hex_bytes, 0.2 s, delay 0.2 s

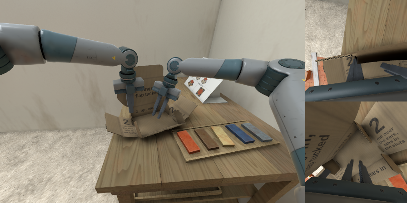R 22 337 472, -32 94 -10, 84 23 -50, 21. L -112 308 474, -4 99 11, 93 0 37, 0. Base. Head -8 28. Camera 389, 0 48 88, 100 0 0

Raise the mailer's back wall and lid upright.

82D8107507A78BF99FB3F800800800800800800FFF800800800800800
